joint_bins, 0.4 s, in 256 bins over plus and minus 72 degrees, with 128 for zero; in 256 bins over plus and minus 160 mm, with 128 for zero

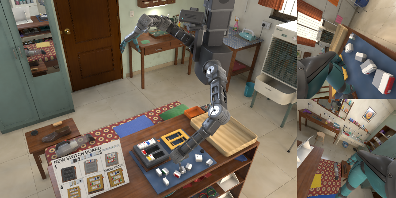R joints 123 8 -90 68 -93 88 -120, 586 39 688, 0 0 -100, 100 0 0, 96, tips 15 -12 123, 21 106 124, 4 106 125, -13 107 122. L joints 37 74 -81 68 -52 81 -11, 304 501 81, 23 -45 -86, 90 43 1, 39, tips 15 -9 124, 15 -84 125, 6 -43 74, -10 -40 66. Torso joints 540. Base. Camera 648 1582 1380, -10 -81 -58, -99 12 0

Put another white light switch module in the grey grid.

128 128 128 128 128 128 128 255 128 128 128 128 128 128 128 128 128 128 128 128 92 132 129 114 194 124 83 104 128 128 128 128 128 128 128 128 128 128 128 128 128 128 128 128
